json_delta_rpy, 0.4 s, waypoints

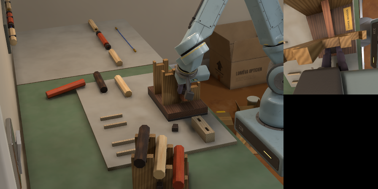R 417 -44 99, 0 -44 -90, -100 1 0, 13. Camera 906 1202 751, -24 -86 -45, -96 29 -4

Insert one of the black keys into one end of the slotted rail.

{"arm": {"position": {"x": 0.0, "y": 0.1, "z": -2.1}, "grip": 0.37}}
